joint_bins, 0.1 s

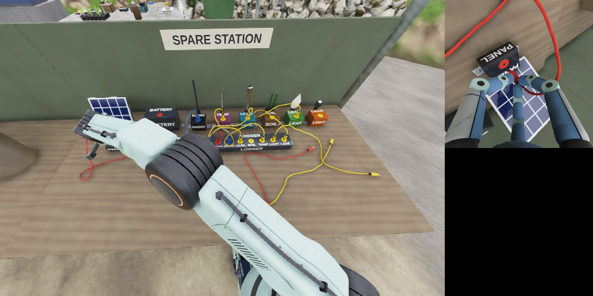R joints -55 52 49 -29 29 26, 491 673 97, 50 50 -71, 50 50 71, 8, tips 0 -18 146, 8 3 145, -8 3 144. Torso joints 141. Base. Head -3 54. Camera 57 206 582, 58 -3 -81, -5 -100 0

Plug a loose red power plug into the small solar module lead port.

129 128 130 130 125 128 0 128 128 128 128 128 128 128 128 128 128 128 128 128 128 128
